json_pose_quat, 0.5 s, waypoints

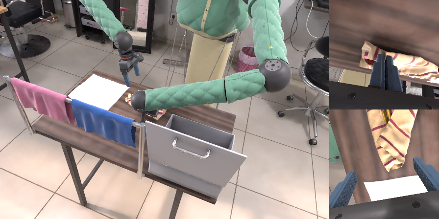R 583 -89 893, -6 23 -97, 96 28 1, 95. L 659 93 820, -53 -15 -83, 28 -96 0, 2. Camera 1330 587 1653, -62 -38 -69, -60 80 10
{"right": {"position": [0.583, -0.089, 0.893], "rotation": [0.096, -0.596, -0.794, -0.075], "gripper": 0.095}, "left": {"position": [0.659, 0.093, 0.820], "rotation": [0.040, 0.948, 0.137, -0.286], "gripper": 0.002}}

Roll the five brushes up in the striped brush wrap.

{"right": {"position": [0.583, -0.090, 0.892], "rotation": [0.097, -0.595, -0.794, -0.076]}, "left": {"position": [0.670, 0.096, 0.802], "rotation": [0.049, 0.927, 0.134, -0.345], "gripper": 0.005}}
